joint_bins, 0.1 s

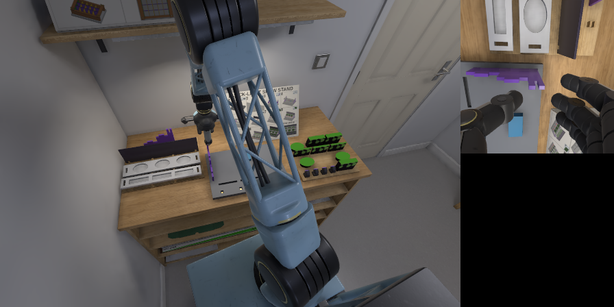R joints -11 34 -14 109 14 31 -1, 716 4 1051, 12 -1 -99, 98 -18 12, 40, tips 0 -33 176, 30 41 178, 0 30 178, -30 41 178. Torso joints 633. Base. Camera 11 174 1780, 59 -25 -77, -38 -92 0

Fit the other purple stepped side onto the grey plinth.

127 126 127 128 127 131 129 68 128 128 128 128 128 128 128 128 128 128 128 128 128 128 128 128
